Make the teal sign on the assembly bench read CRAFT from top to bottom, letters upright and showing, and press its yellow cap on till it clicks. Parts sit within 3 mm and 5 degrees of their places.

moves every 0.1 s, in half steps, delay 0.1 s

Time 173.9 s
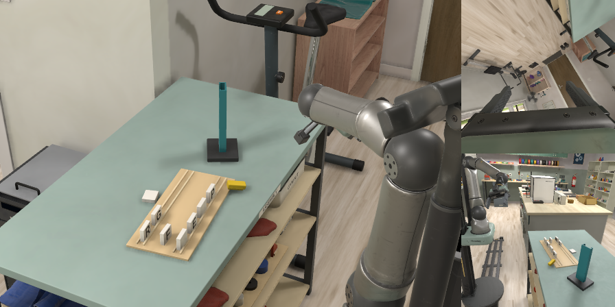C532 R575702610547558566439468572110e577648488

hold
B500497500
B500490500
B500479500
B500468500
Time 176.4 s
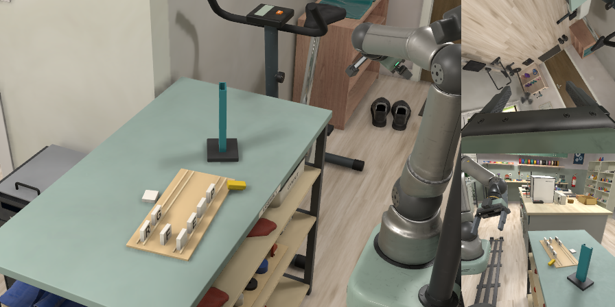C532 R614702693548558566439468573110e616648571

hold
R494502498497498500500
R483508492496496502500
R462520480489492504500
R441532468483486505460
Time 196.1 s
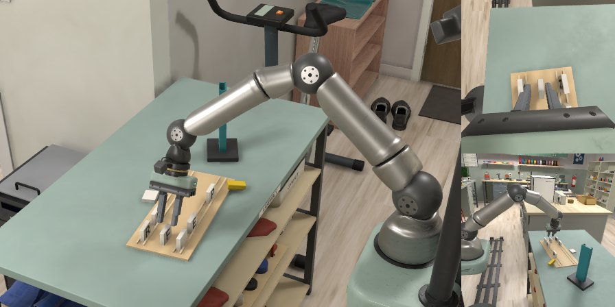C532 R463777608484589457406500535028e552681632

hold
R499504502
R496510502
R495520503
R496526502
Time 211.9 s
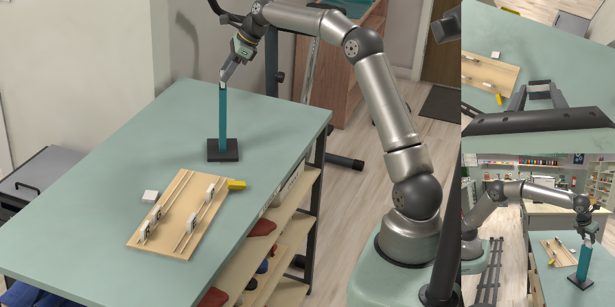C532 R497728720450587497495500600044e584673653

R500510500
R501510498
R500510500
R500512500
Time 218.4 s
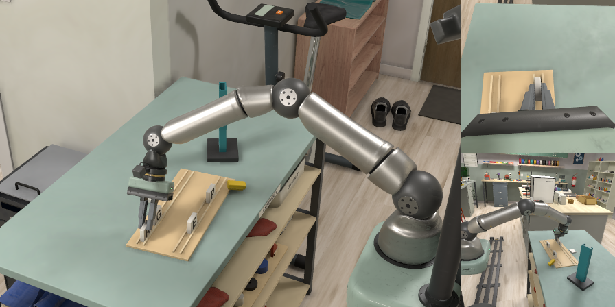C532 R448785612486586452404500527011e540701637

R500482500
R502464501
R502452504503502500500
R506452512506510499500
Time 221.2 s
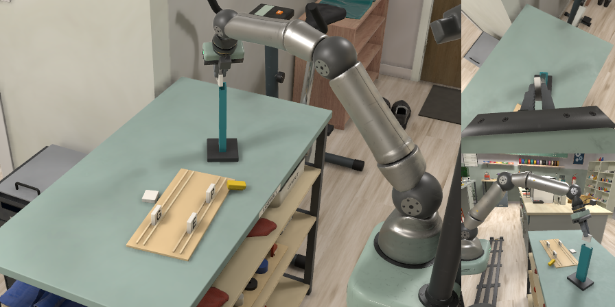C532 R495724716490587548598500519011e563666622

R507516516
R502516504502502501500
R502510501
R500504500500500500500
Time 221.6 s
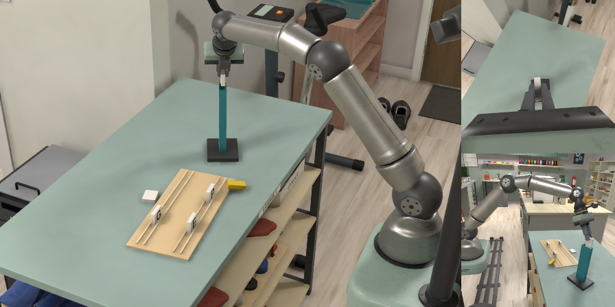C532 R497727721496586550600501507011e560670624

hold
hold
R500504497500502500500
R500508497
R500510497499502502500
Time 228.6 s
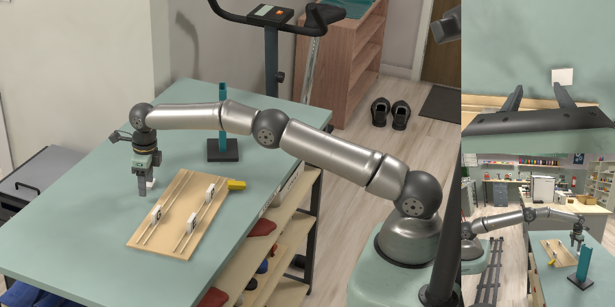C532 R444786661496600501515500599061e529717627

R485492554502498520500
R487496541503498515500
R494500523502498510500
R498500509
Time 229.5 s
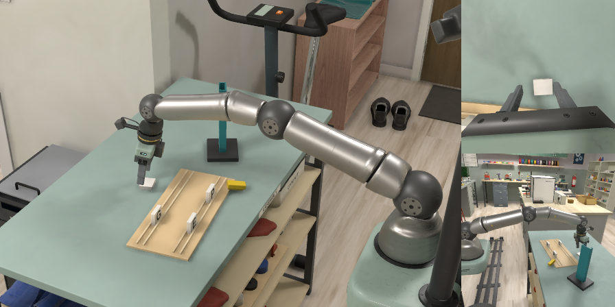C532 R441784671482598503513500599061e532714633

R501510506
R500518510
R500526513500502500500
R500528510
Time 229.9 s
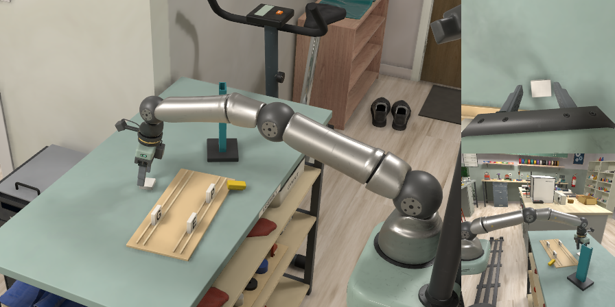C532 R441787673482598503514500599061e532716633

R501526506
R499518502
R500512500
hold
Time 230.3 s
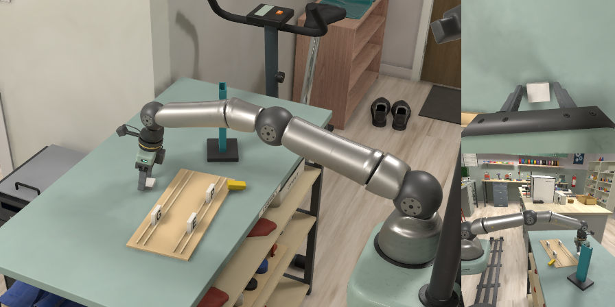C532 R441792674482598503515500599061e532719634

hold
R500500500500500500476
hold
hold
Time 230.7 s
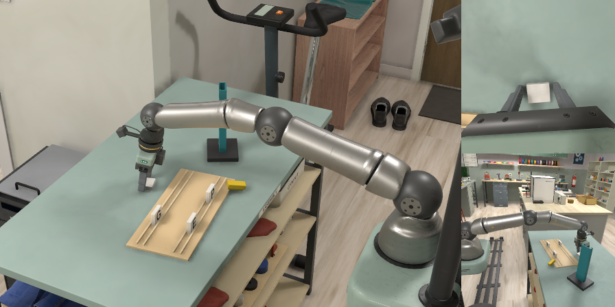C532 R441793674482598503515500599045e532719634

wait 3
R500490500
R500480500
R500462500
R503448500502502501500
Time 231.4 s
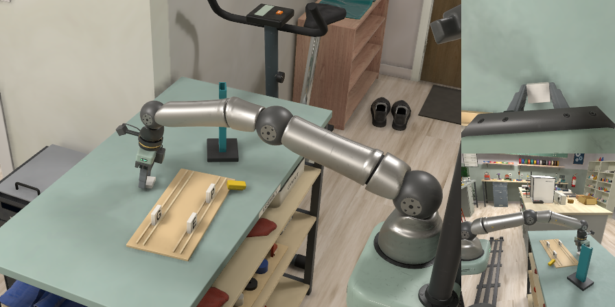C532 R441791674482598503515500599044e532718634

R511444499509508502500
R522448498519516505500
R537446496531524509500
R548438495537530514500
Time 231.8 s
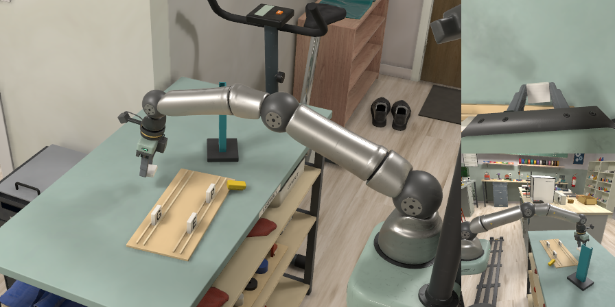C532 R443779674481597511521493597044e535704630

R555430495542534518500
R564424497548538523500
R565424496550536527500
R559432494546532529500
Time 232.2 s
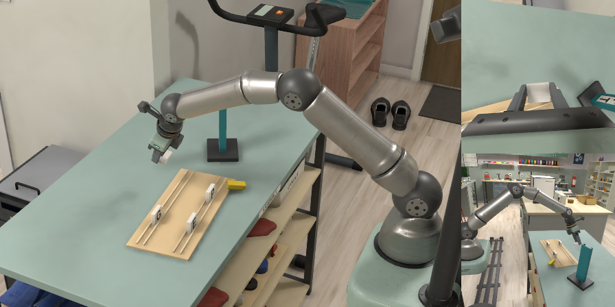C532 R455764673474585546547469583044e543679607

R555442495543530530500
R554444497543526532500
R552444496544522535500
R552446496542520537500
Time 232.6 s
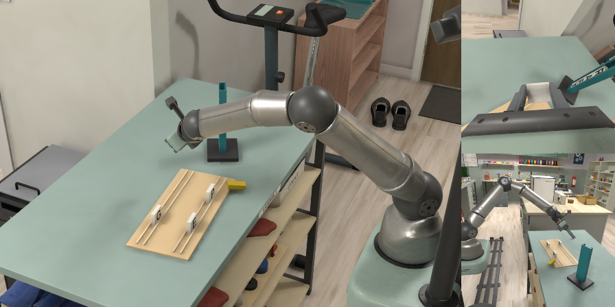C532 R468751672471558576572461558044e546677574

R551446495543518539500
R549446493543516539500
R546450494543512539500
R548456495541508538500
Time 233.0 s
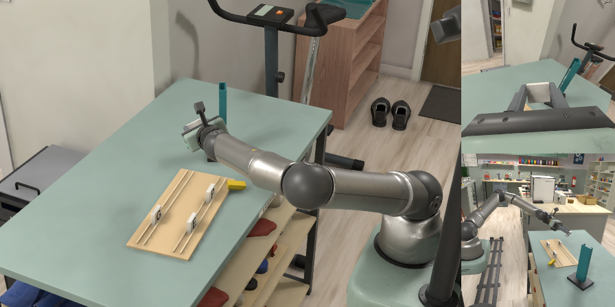C532 R479741672470529591587469539044e542706541

R546460494541504538500
R546464494541502538500
R547466496541500538500
R538474497533498529500
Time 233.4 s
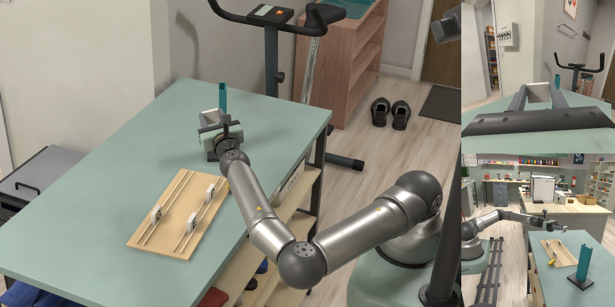C532 R490731671472492596595487527044e542749532

R521488496520498516500
R508496499509500508500
hold
hold
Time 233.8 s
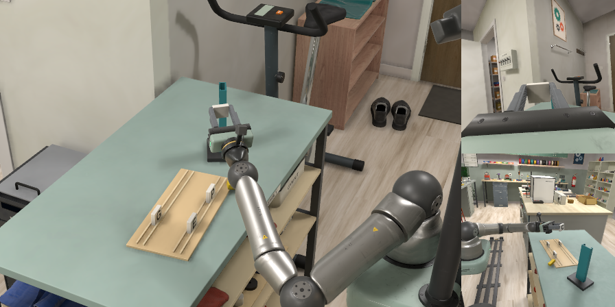C532 R496726670474468591596500527044e544772536

hold
hold
hold
R499500504497498497500
R500496513492494494500
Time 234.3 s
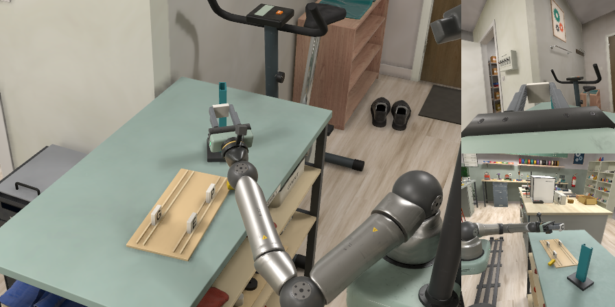C532 R496726670474468591596500527044e544773537

R502490532478484485500e470410499
R501486552466472478500e453354514
R500486567462458474500e441322548
R499486574463446476500e440312593
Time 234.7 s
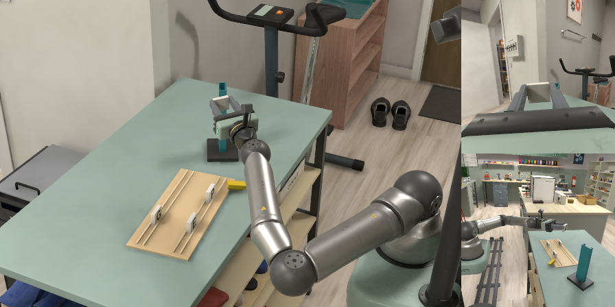C532 R496724679457489590590494543044e538754537

R501488578468438479500e444328643
R503490579476432486500e454358684
R502494581485428496500e472392714
R502494581492426507500e495420730
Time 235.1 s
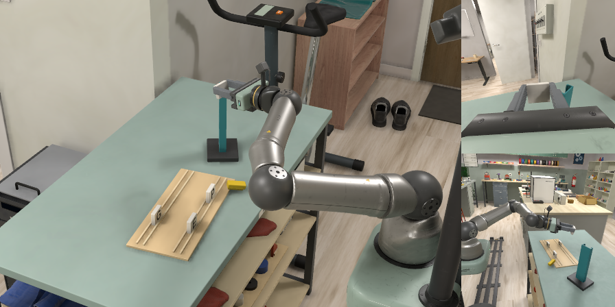C532 R496722696421513560560497580044e526718566

R502496581499428520500e516456732
R502500581503432531500e534496725
R502506574508444535500e542524690
R505510561508458535500
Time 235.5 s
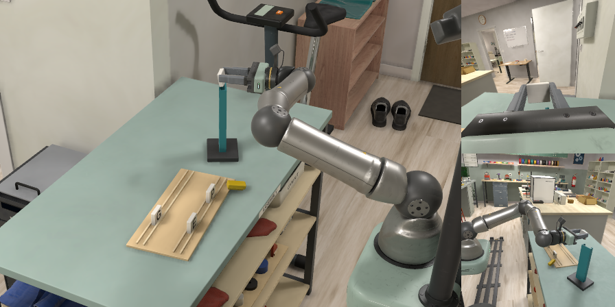C532 R496721713401498512512502599044e528708615

R503514538504474527500
R502520520502488514500
R501520506
R499514502
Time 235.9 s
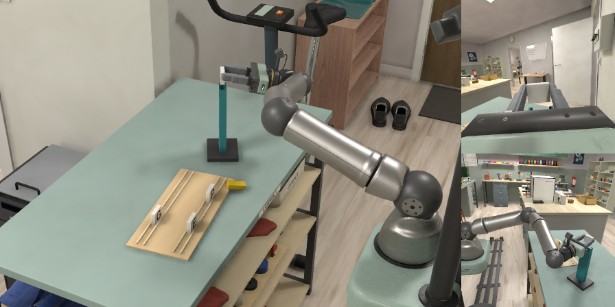C532 R497724720402482495495500600044e535714637

R499508502500500500500
hold
hold
hold
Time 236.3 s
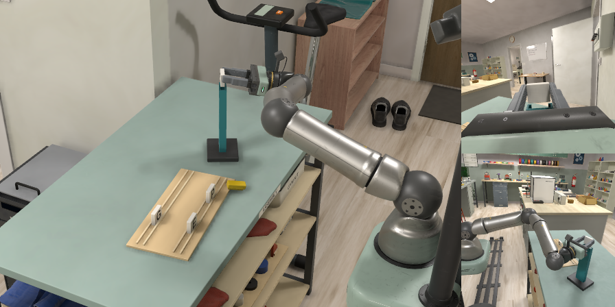C532 R497726720402482495495499600044e535715638

R500502500
R500506500
R502510501500502503500
R502510501
R500510500
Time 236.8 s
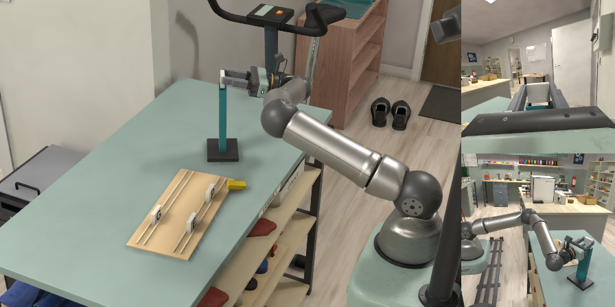C532 R497727720402481495495499600044e535716638

R500510500
R500510500
R500510500
R498510499
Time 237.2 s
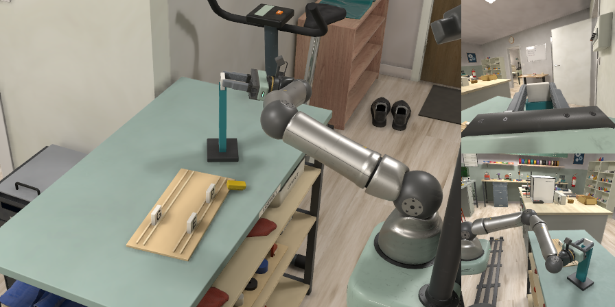C532 R497730720402480496496499600044e534717638

R498510499
R500510500500500500511
hold
hold
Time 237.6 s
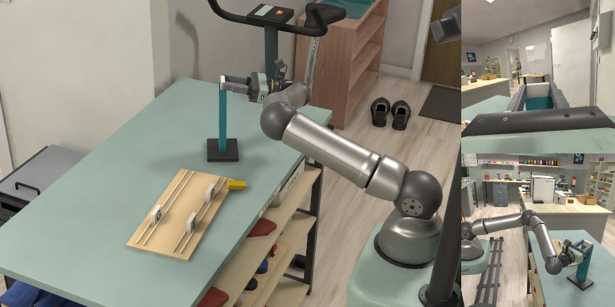C532 R497732720402481496496499600055e534718638

hold
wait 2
R500492500
R500482500
R500472497498500499500e499490494
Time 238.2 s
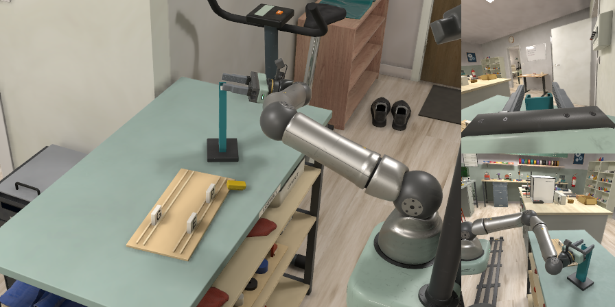C532 R497732720402481496496499600055e534717638

R501468496497500495500
R504472483490502484500
R509480466479504472515
R514488447469508459500e488444429
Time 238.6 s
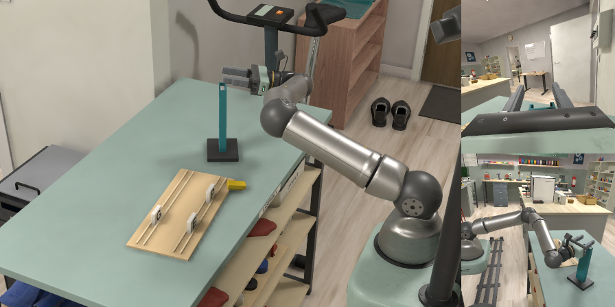C532 R497725719401486497496503600055e534713635

R517498437462514449500e499414409
R519510428459522446500e515392392
R521528427459528446500e512418384
R521548427461534446500e494470377
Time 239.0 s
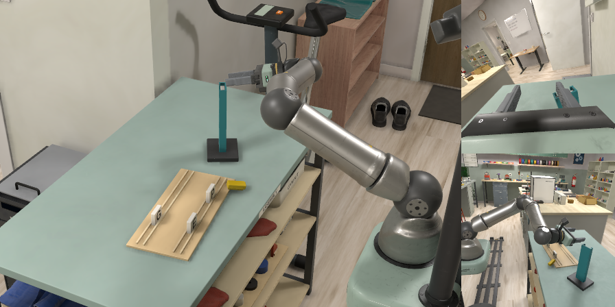C532 R500724708402517505510526596070e534695616

R518564430466540450500e482506375
R517576431471544453500e478532377
R517586434474546459500e477550382
R516594439480548464500e481566387
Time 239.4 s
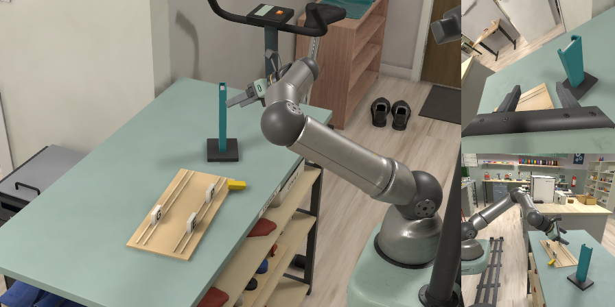C532 R506738690423559522553540575070e532694589

R516600441486548466500e485576391
R514604444491546470500e492584401
R512604450494544475500e497588411
R510592459497538482500e502580430
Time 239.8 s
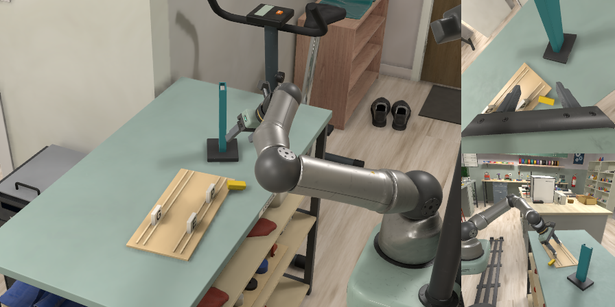C532 R509759677451579537584530545070e529710565

R507574469498528486500e505564450
R504554483499516492500e503542471
R501534493499508494500e500524487
R498520499e498514499
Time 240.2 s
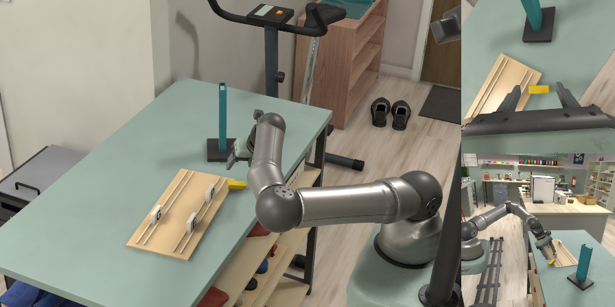C532 R511776670469584545594521525070e530724553

R496512499500500500500
hold
R500500500
hold
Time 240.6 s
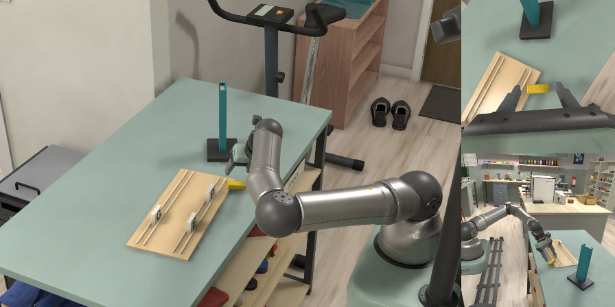C532 R511779669471584546595520524070e529726552

hold
R500502500
R497508500
R494522501499502502500
R490534500
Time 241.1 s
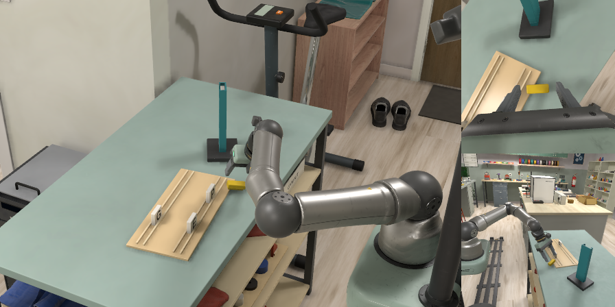C532 R510780669471584545595520524070e529726552

R488538498500502503500e497526497
R491536498500502503500e497530497
R493526499
R496514499
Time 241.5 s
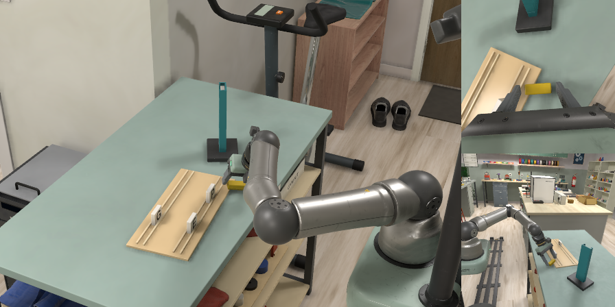C532 R508788669470584546595522522070e529731552

R498506499
hold
hold
R500500500500500500460
R500500500500500500460
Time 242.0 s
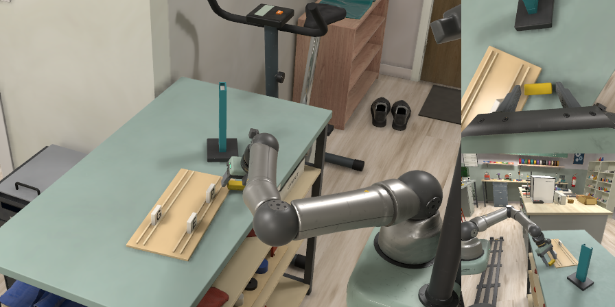C532 R508789669470584546595522522070e528732552

R500500500500500500460
R500500500500500500490
R500498500500500500490
R500498500500500500490
R500500500
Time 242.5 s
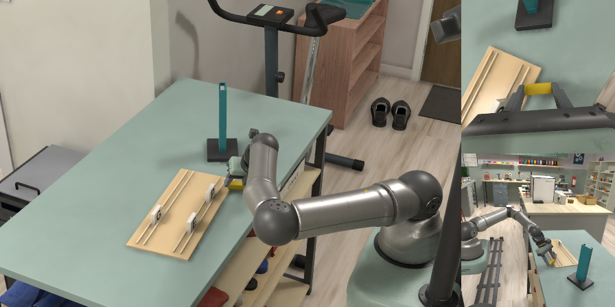C532 R508789669470584546595522522053e528732552

hold
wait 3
R500490500
R503478500
R506462499e504476498
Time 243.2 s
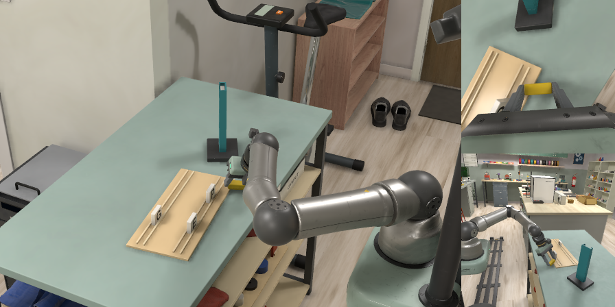C532 R508789669470584546595522522053e529731552

R506448499500498500500e504472501
R502440507500492497500e501464511
R498438522499484494500e495460529
R493420538500474490500e490448554
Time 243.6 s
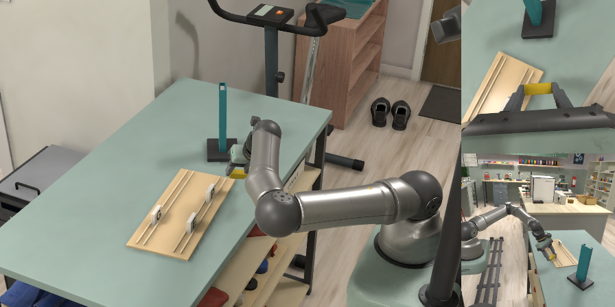C532 R509778670469584545594521525053e529725553

R490402548500464487500e489436574
R488394557500456484500e494428587
R484392564501452486500e501426598
R485394570500448487500e507426609
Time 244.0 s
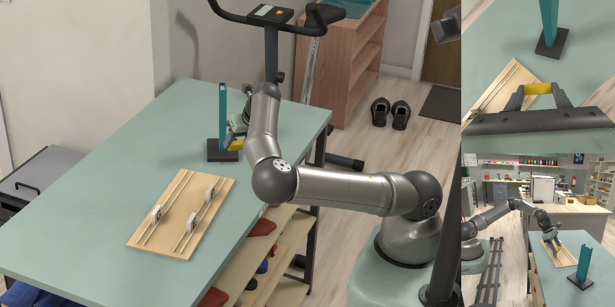C532 R506758680467587536586512549053e527711568

R484402574500442487500e514432619
R482412580502438488500e521442627
R479424583503434490500e529454636
R477440589503428493500e537470648
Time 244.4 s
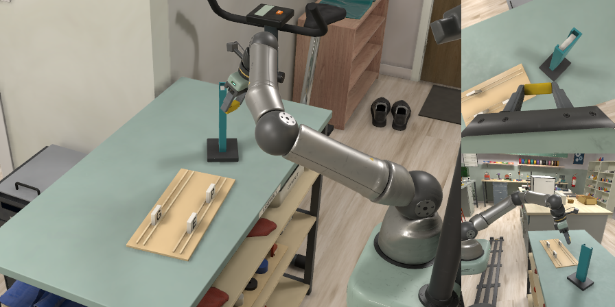C532 R503738694464590523563505577053e530697594

R477460589503428497500e545490654
R479480581502436501500
R481498565503448503500
R487512538503468503500
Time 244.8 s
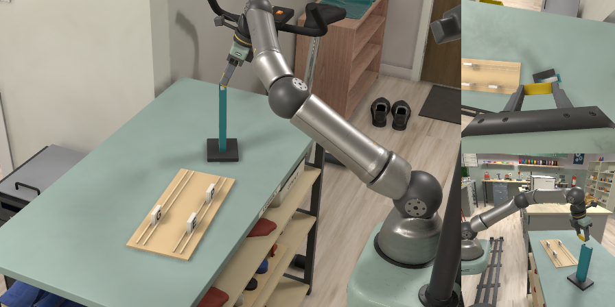C532 R498726715461592503510501600053e539694627

R492522517500486503500
R495520503
R499514502500500500500
hold
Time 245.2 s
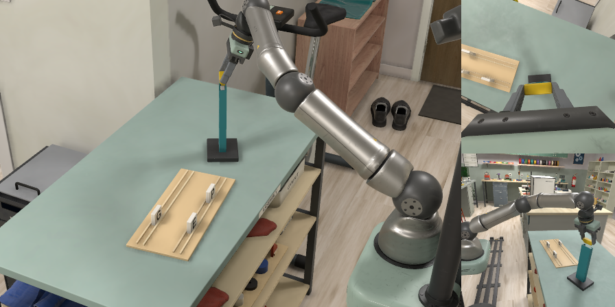C532 R497729720460592498494500600053e543697636

hold
hold
R500504500
R499508502
R499510502498500499500
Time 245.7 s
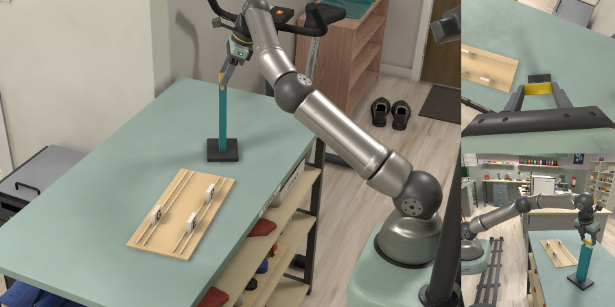C532 R497730720460592498494500600053e542697636

R500512500
R500512500
R498512499
R500512500
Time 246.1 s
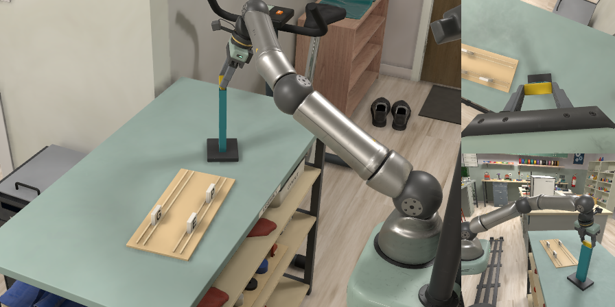C532 R497733720461592497494500600053e542698636

R500512500
R500512500
R500516500
R500520500
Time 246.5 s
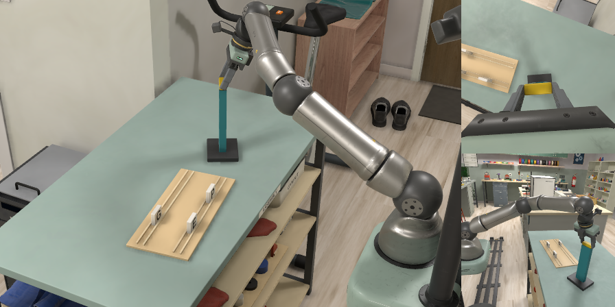C532 R497734720460592497494500600053e541698636

R499524502
R497528500
R497534500
R497538500
R497544500
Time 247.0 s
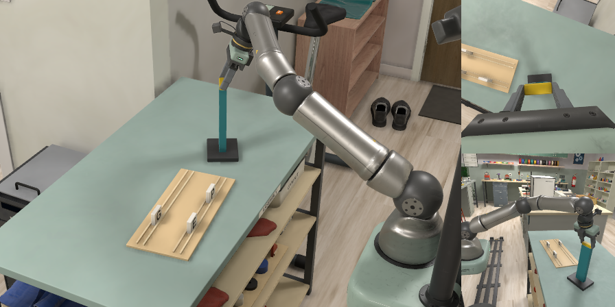C532 R497734720460592497494501600053e541698636

R499502502
hold
hold
hold
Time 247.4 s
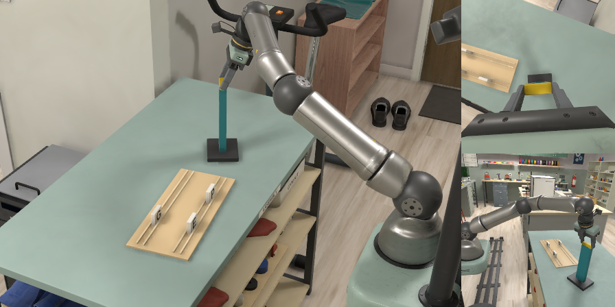C532 R497734720460592497494501600053e542698636

hold
hold
R498500499
R498496499
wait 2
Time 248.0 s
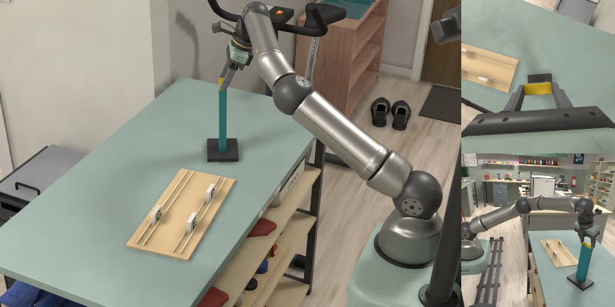C532 R497734720461592497494501600053e541698636

R500496500
hold
R500500500
hold
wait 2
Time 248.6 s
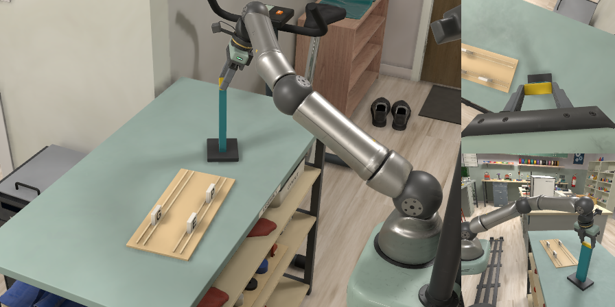C532 R497734720460592497494501600053e541698636

R500500500
hold
hold
hold
R500500500500500500525
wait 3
